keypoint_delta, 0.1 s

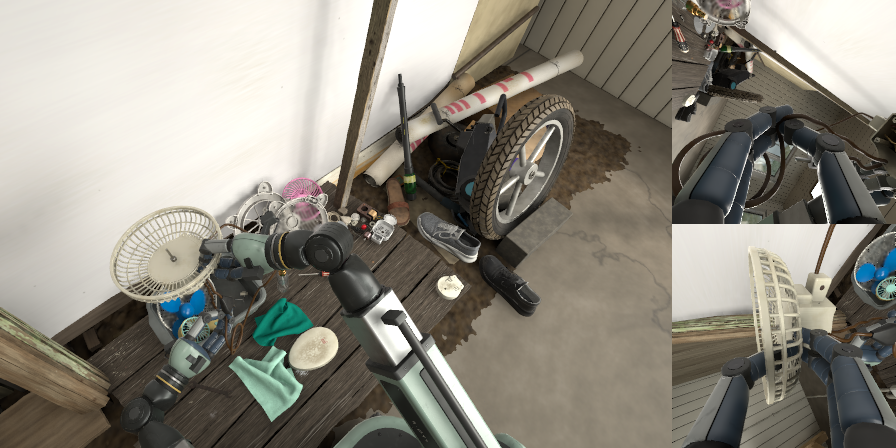R -182 656 362, -88 46 13, 46 89 -5, 0, tips 0 7 138, 12 19 149, -12 18 149. L -171 875 356, 51 -6 86, -45 -87 20, 0, tips 0 -3 142, 12 2 145, -12 3 144. Camera 1340, 7 82 56, 100 -8 0

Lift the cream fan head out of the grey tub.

R501499500499498500499499500t500522481i500466483m500466483 L500498500497498502503493499t500472477i500526483m500521486
